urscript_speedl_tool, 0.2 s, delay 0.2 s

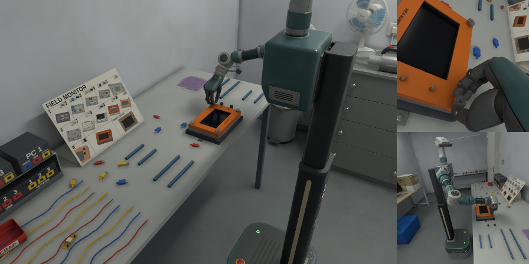R 68 846 1509, 0 100 0, -69 0 -72, 13, tips 16 33 124, 24 60 125, 6 62 125, -10 43 56, -22 42 51. Base. Camera 1715, -1 57 82, 100 2 0

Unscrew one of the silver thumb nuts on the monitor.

speedl(in_tool([-0.004, 0.003, 0.000, 0.03, -0.01, -2.06]), a=5)
rq_move(255)
set_thumb([0.000, 0.000, 0.000])
set_index([0.000, 0.000, 0.000])
set_middle([0.000, 0.000, 0.000])
set_ring([0.000, 0.000, 0.000])
set_little([0.000, 0.000, 0.000])
set_base([0.000, 0.000, 0.00])
